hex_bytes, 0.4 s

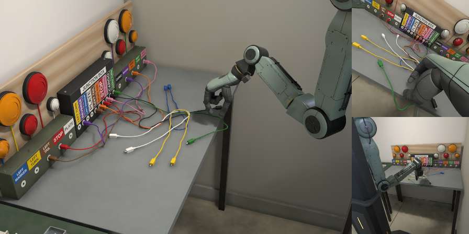R 145 808 1311, -5 99 -13, -94 0 34, 10, tips 19 35 148, 21 77 150, 8 53 90, -13 48 80. Base. Camera 880, -1 54 84, 100 1 0

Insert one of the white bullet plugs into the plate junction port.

82A82B7F08137E47CDE7D800800800800800800800800800800800800800800800
